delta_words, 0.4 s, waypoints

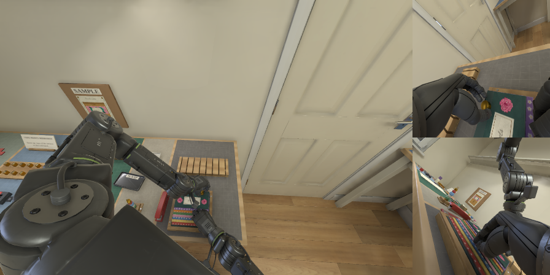R -51 701 214, -43 76 48, -51 -65 57, 0, tips 8 35 101, 17 38 104, 3 42 106, -11 40 102, -23 40 92. L -16 687 320, 1 100 0, -71 1 -71, 21, tips 12 -21 104, 20 -55 105, 6 -55 104, -8 -36 47, -18 -35 43. Base. Head 33 46. Camera 740, 0 72 69, 100 0 0

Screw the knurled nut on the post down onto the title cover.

R right 1 down 2 tipaway 0t501499500i501499499m500497498r500500500l500500500 L left 4 near 2 ccw 30 tipleft 1 close 13t502488498i499505499m500504499r500502506l500502505 B500500500
